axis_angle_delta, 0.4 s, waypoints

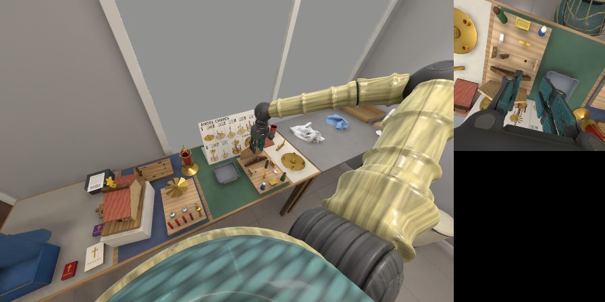R 567 -496 221, 0 1 -100, 9 100 1, 36. Base. Camera 120 -42 825, 60 -35 -72, -50 -86 0

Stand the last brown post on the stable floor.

position: -3.1 -7.9 -5.4; rotation: -0.89 0.45 -0.01 0.7
base: 0.0 0.0 0.0
